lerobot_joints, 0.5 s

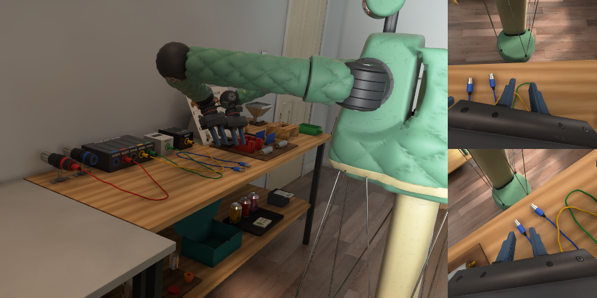R joints 88 49 -108 107 -63 76 -104, 634 -195 105, -49 26 -83, 46 89 1, 29. L joints 94 24 -111 100 120 -85 49, 631 -5 145, -54 8 -84, 31 95 -11, 29. Torso joints 705. Camera -132 1513 607, 43 -86 -28, -88 -46 9
{"right_j1.pos": 88.0, "right_j2.pos": 49.4, "right_j3.pos": -108.3, "right_j4.pos": 106.8, "right_j5.pos": -63.3, "right_j6.pos": 76.2, "right_j7.pos": -104.0, "right_grip.pos": 27, "left_j1.pos": 93.6, "left_j2.pos": 23.6, "left_j3.pos": -110.7, "left_j4.pos": 99.9, "left_j5.pos": 120.0, "left_j6.pos": -85.2, "left_j7.pos": 49.4, "left_grip.pos": 26, "t1.pos": 705.4}

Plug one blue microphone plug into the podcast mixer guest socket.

{"right_j1.pos": 86.5, "right_j2.pos": 45.0, "right_j3.pos": -109.9, "right_j4.pos": 105.9, "right_j5.pos": -66.6, "right_j6.pos": 84.9, "right_j7.pos": -120.1, "right_grip.pos": 26, "left_j1.pos": 89.6, "left_j2.pos": 27.3, "left_j3.pos": -110.7, "left_j4.pos": 103.6, "left_j5.pos": 120.8, "left_j6.pos": -70.4, "left_j7.pos": 68.1, "left_grip.pos": 26, "t1.pos": 706.1}
